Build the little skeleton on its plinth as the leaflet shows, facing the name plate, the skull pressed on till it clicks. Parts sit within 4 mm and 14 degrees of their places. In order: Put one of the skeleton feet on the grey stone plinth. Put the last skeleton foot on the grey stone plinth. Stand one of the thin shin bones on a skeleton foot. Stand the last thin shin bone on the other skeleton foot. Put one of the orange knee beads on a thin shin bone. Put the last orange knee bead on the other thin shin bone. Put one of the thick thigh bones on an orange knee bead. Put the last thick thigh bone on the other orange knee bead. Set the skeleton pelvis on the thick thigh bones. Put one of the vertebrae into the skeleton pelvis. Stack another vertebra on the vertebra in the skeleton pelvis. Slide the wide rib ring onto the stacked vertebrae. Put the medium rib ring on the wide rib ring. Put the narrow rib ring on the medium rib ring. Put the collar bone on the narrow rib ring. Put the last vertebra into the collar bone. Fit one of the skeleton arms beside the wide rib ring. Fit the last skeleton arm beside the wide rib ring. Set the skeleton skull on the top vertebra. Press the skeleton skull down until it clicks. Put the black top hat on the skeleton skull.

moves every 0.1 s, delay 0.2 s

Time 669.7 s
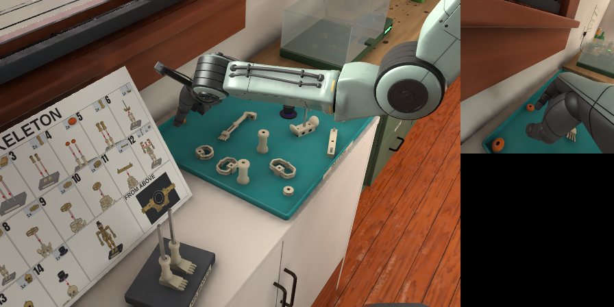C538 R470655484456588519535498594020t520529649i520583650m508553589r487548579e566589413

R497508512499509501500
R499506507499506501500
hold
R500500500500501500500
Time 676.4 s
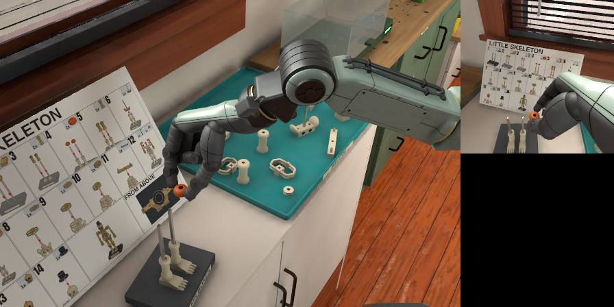C538 R481623387468588465425499566008t520538649i521577650m508553577r487551569e607599397

R493500492499500499500
R491501490
R491503490499500499500
R493504492
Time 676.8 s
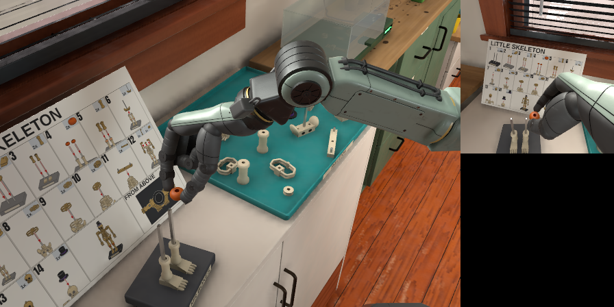C538 R478624384469588464425500566008t520538649i521577650m509553581r487550572e604599397

R496503496499500500500
R499503498
R500504500
R500504500
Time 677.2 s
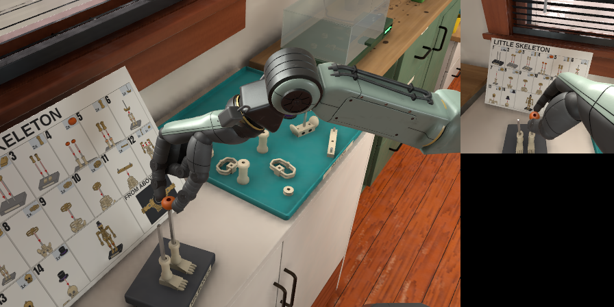C538 R476625381469587463425502566008t520538649i521577650m509553581r487550572e602599396

R500504500
R500504500
R500504500
hold
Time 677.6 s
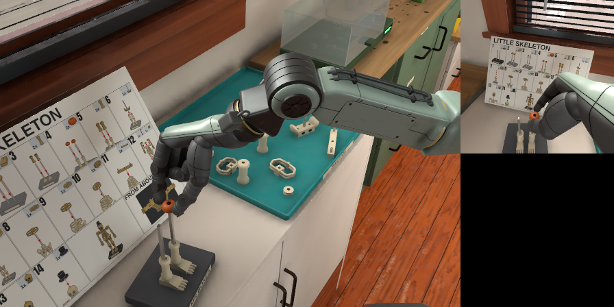C538 R476627381469587463425502566008t520538649i521577650m509553581r487550572e603599397

hold
R500505500
R500511500
R500516500
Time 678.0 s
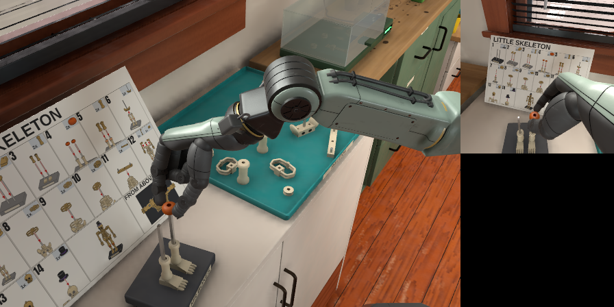C538 R476629381469587463425502566008t520538649i521577650m509553581r487550572e603599397

R500520500
R501522500
R501523500
R500522500
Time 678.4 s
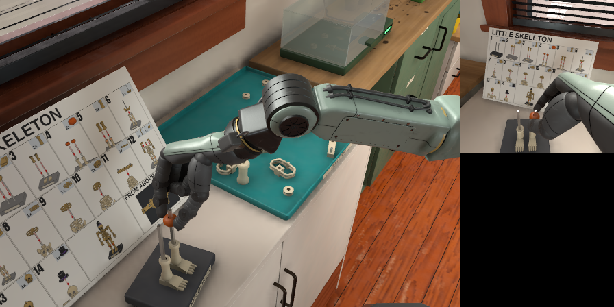C538 R476637381469587463425502566008t520538649i521577650m509553581r487550572e604599397

R500519500
R500514501
R500509501
R500504500
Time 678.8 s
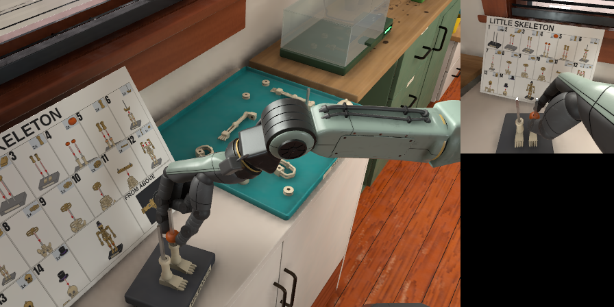C538 R476646381469587462425502566008t520538649i521577650m509553581r487550572e605599397

R500501500
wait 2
R500499500t500503499i500496499m500500501
Rt500501500i500499500
R500499500t500499500i500501500m500500499
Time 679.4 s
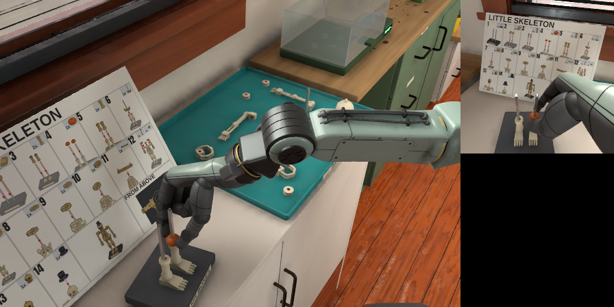C538 R476647382469587463425502566008t520538649i521577650m509553581r487550572e605599397

R500498500m500500499
R502494502t500499500i500501500
R504491504t500499500i500501500
R505489505t500497500i499503500
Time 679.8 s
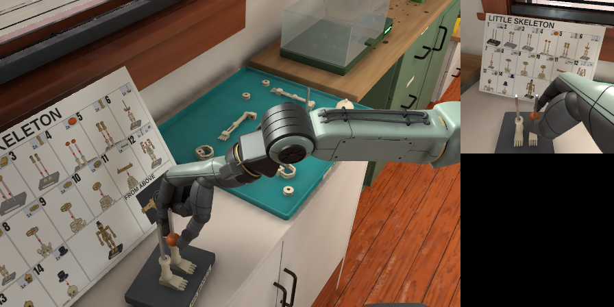C538 R476646382469587463425502566010t520536649i521578650m509553580r487550572e605599397

R504489505t500493500i499506500m500500503r500499502
R503494503t500494500i499504500m499501504r500499505
Rm499501505r500499505
Rm499501504r500500505
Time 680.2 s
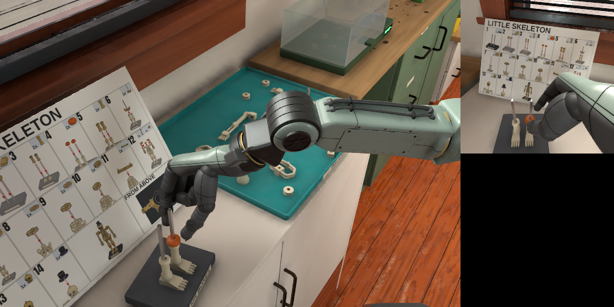C538 R478641384469587463425501566016t519532649i520582650m509553582r487549573e607599397

hold
R500499501t500501500i500498500m500500503r500500502
R502496505
R505492510500501499500
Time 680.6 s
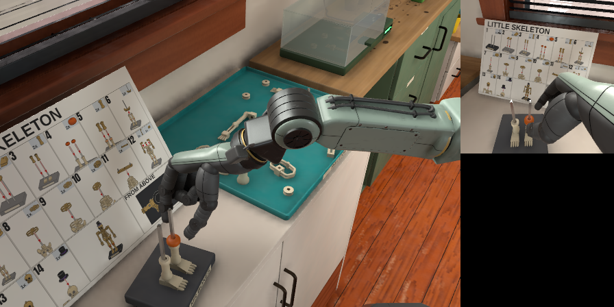C538 R478641384469587463425502566019t519530649i520583651m508553586r487549579e607599397

R509492519500501498500m500499502
R512493528500501498500
R514496537500502498500
R513500544501502497500
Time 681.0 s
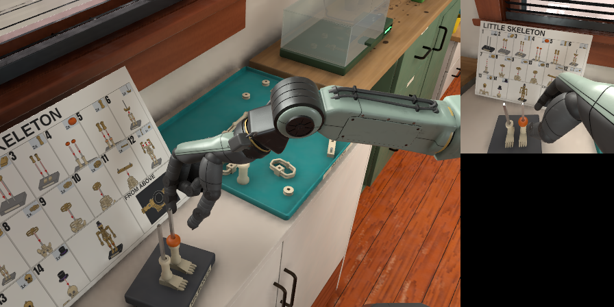C538 R481638390470588463425503567017t519531649i520582651m508553589r487548580e610599397

R510503547501502497500
R506504549500502497500
R502506549501502497500
R498508549501502497500
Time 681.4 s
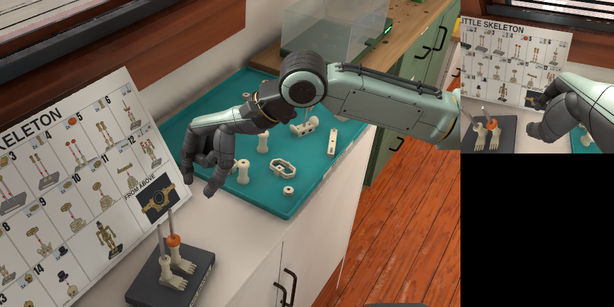C538 R487639410473589464427506569017t519531649i520582651m508552589r487548580e610599396

R493509549501502497500
R489509548501503497500
R486510547501503497500
R483510546501502496500
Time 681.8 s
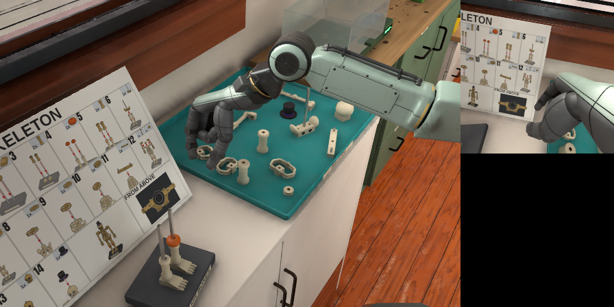C538 R485642432476590465430509570017t519531649i520582651m508552589r487548580e600598400

R480510545501502496500
R478511543502502497500
R477513541502502497500
R477513538501503498500
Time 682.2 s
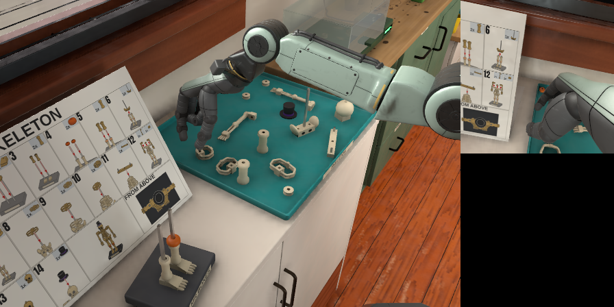C538 R477647452480592465432512572017t519531649i520582651m508552589r487548580e584595410

R479513531501502498500
R482512524502502498500
R487510514
R492509506
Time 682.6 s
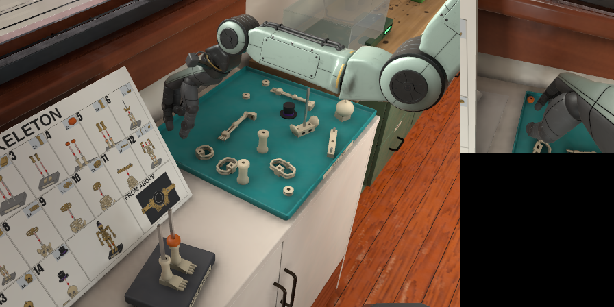C538 R467653468482592466434515574017t519531649i520582651m508552589r487548580e571589421

R497505501
R499501500
hold
hold
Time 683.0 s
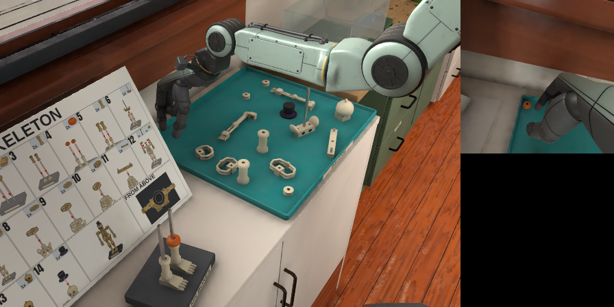C538 R464656471482593468435514575017t519531649i520582651m508552589r487548580e568588422

R493501498
R485503496
R481506495500500499500
R481509496
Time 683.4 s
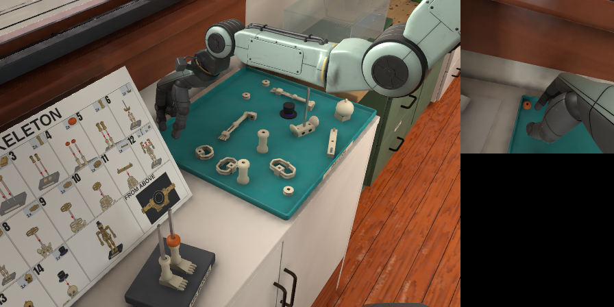C538 R462656470482593468435514575017t519531649i520582651m508552589r487548580e566587423

R487510498
R495511499
R500509500
R501506500
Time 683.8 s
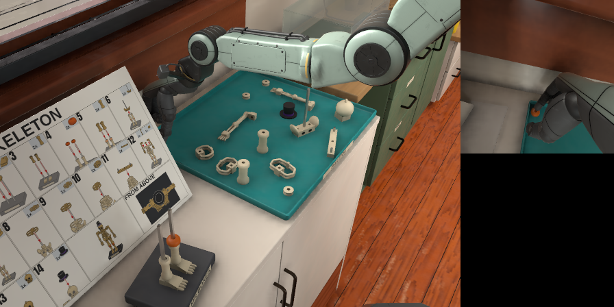C538 R455661469484593468435515575017t519531649i520582651m508552589r487548580e559583425

R504503499
R509503497
R512503497
R513502496
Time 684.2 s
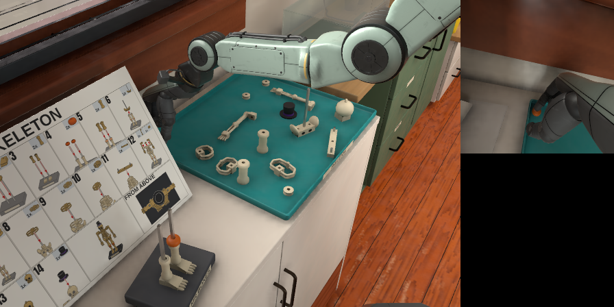C538 R456662468483593468435514575017t519531649i520581650m508552589r487548580e561584424

R514501496i500501499
R512500497
R507497498
R502493500
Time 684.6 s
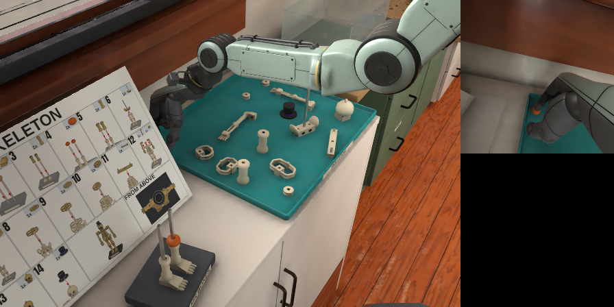C538 R462663467483593468436514575017t519531649i520581650m508552590r487548580e567587421

R501490502
R502487504i500500501
R502486504
R502488504
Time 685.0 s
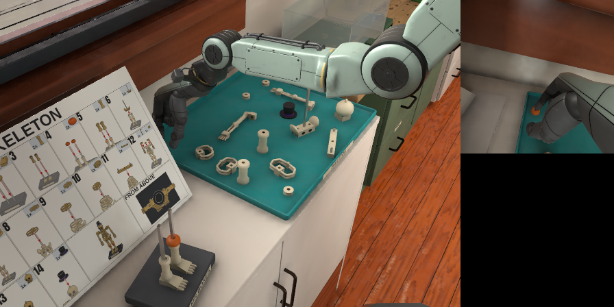C538 R463659467483593468436514575017t519531649i520581649m508552590r487548580e568588421

R502493503
R501498501
hold
hold
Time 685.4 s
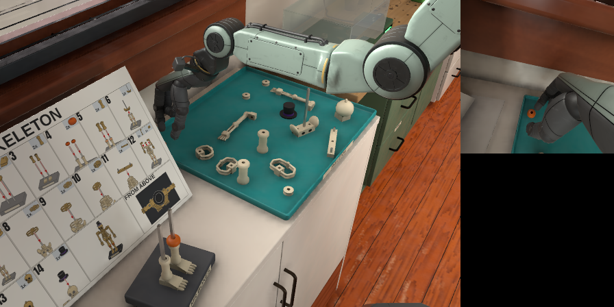C538 R464655469483593468436514575017t519531649i520582650m508552590r487548580e569588421

R500499500502499500500t500498500i499501500
R500498501505498499500
R499502501508497498500
R499507500510496498500
R499509498511495497500
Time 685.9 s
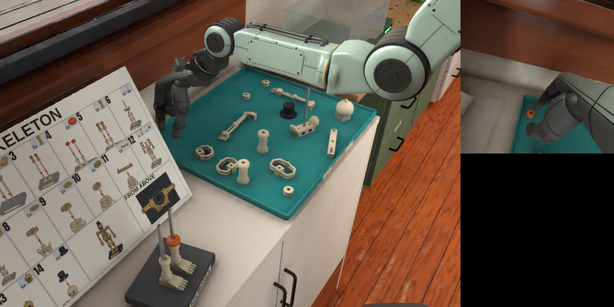C538 R464655469485595472434511574019t519529649i520582650m508552590r487548580e569588420

R498508498511496498500
R499506499508497498500
R500504499505498499500
R499502500
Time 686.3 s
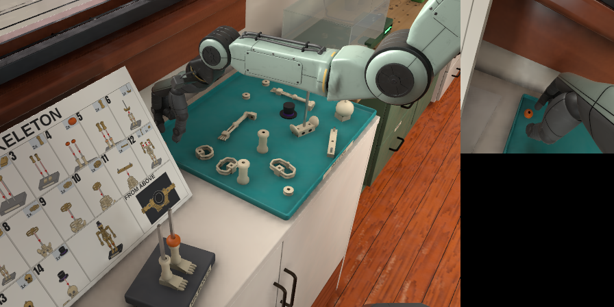C538 R463658469489599487430502571020t519529649i520583650m508552590r487548580e569589418

hold
hold
hold
R495502502
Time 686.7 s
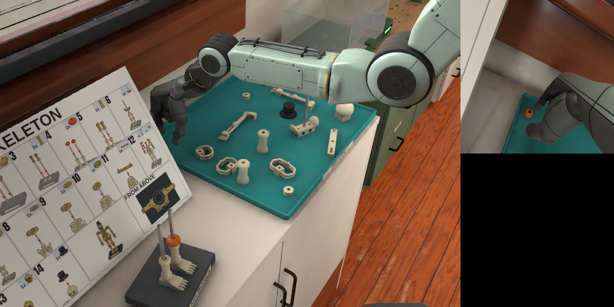C538 R463659470490599490429500570020t519529649i520583650m508552590r487548580e569589417

R489505504
R487509504
R490513503
R495513502
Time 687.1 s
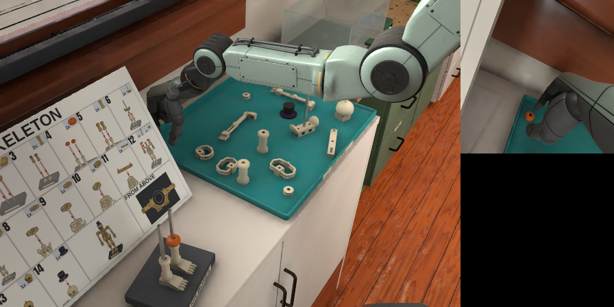C538 R459662471490599490429500570020t519529649i520583650m508552590r487548580e564587419

R499510501501500500500
R500505500
hold
hold
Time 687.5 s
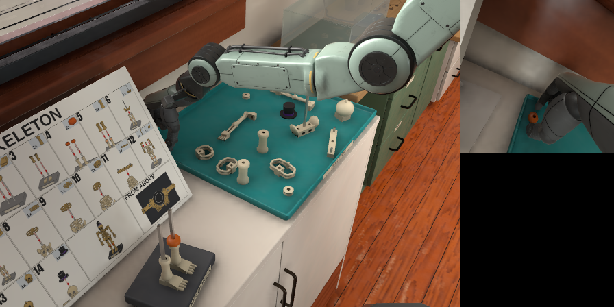C538 R458666471490599490429500570020t519529649i520583650m508552590r487548580e561585421

hold
Rt500505500i501495500
Rt500507500i501493500
Ri501493500
Rt500505500i500493500
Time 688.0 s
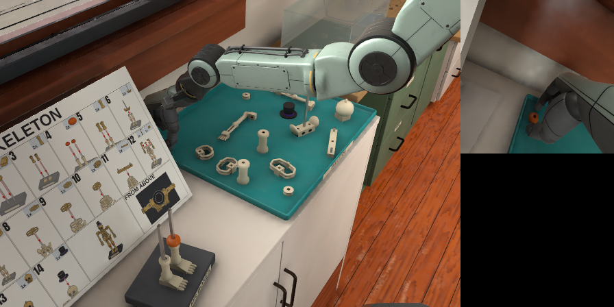C538 R458666471490599490429500570014t519532649i521579651m508552590r487548580e561585421

Rt500505500i500493500
Rt500502499i500497499
Rt501506498i501494498m500500498r500500499
Rt501510497i502491497m500500496r500500496
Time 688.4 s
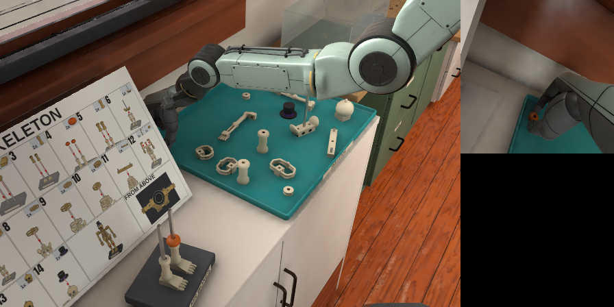C538 R458666471490599490429500570009t519535649i521574651m508552590r487548580e561585421

R500497500
R500492500t501510498i502490497m500500496r500500496
R500488500i501490497m500500496r500500497
R500484500m500500496r500500497
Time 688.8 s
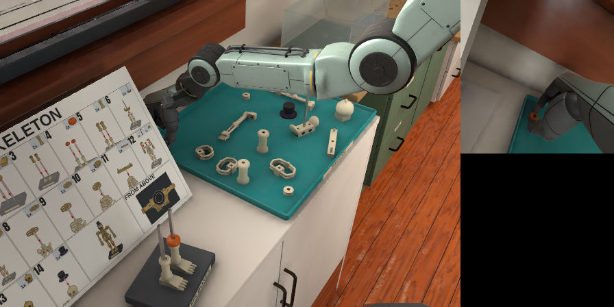C538 R458665471490599490429500570008t519536649i522574651m508552585r487549576e562585420

R500484500m500500496r500500497
R500487500m500500496r500501497
R500492500
Rm500500497r500501497
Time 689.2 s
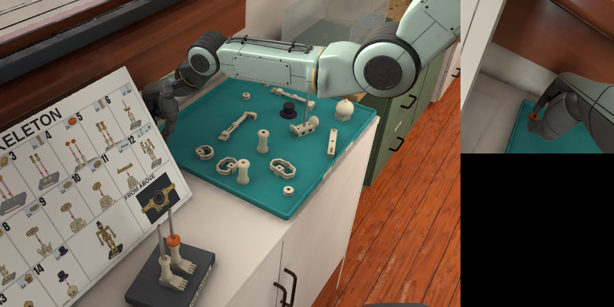C538 R458658471490599491429500570008t519536649i521573650m508553580r487549572e563586420

hold
Rm500501497r500501497
hold
R501496499500499500500
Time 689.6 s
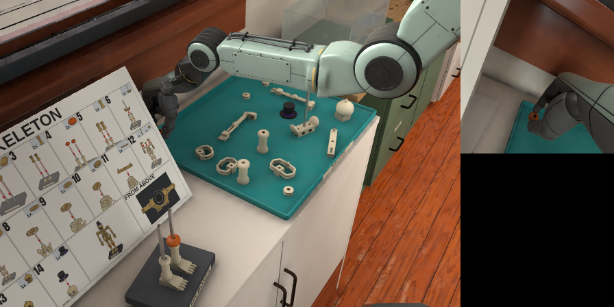C538 R458657471490599490429500570008t519536649i521574650m508553577r487550569e564586420

R502490497500497500500
R505484492500495500500
R508477486500492500500
R512472480499490499500
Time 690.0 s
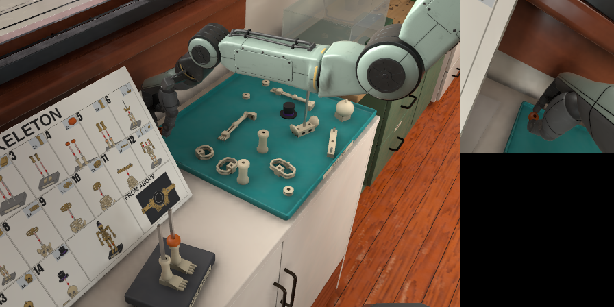C538 R459653470490599490426499567008t519536649i521574650m508554576r487551568e566588419

R515467474499489499500
R517465470499487500500
R517465467499486500500
R517466466499486499500
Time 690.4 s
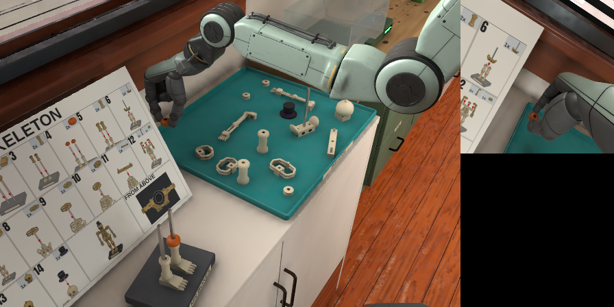C538 R466639459492599489416500554008t519536649i521574650m508554576r487551568e574592414

R516467465499487499500
R514468463499487499500
R514470461499486499500
R512471460499486499500
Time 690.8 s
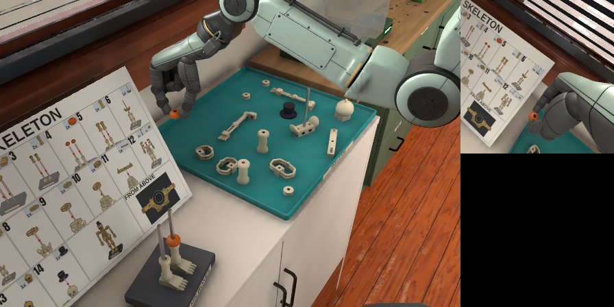C538 R473624443495599488407500536008t519536649i521574650m508554576r487551568e580594409

R510473457499486499500
R507476455499486499500
R503479454499487499500
R499484452499487499500
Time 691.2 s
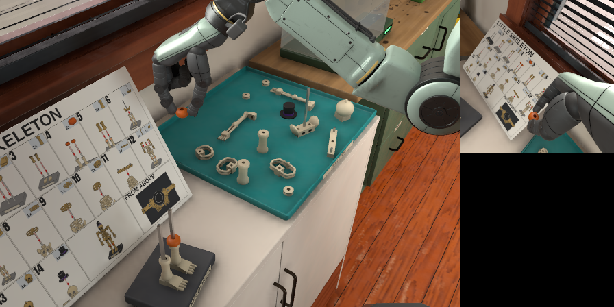C538 R478612425498599487401500515008t519536649i521574650m508554576r487551568e582595406

R495489450499486499500
R491496450499486499500
R487504450499487500500
R485512453499487500500
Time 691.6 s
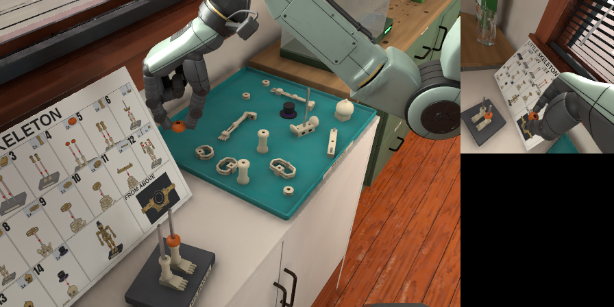C538 R477607403502599487400501495008t519536649i521574650m508554576r487551568e578594403

R484519458499487500500
R487524466499488500500
R491527475499490500500
R495523484499493501500
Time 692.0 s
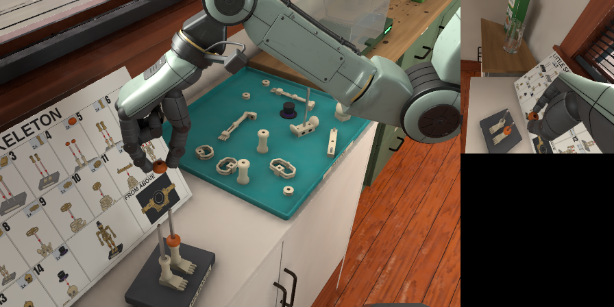C538 R471615384505599488403502476008t519536649i521574650m508554576r487551568e574593399

R498517491499496501500
R500511496499498500500
R500505499
hold
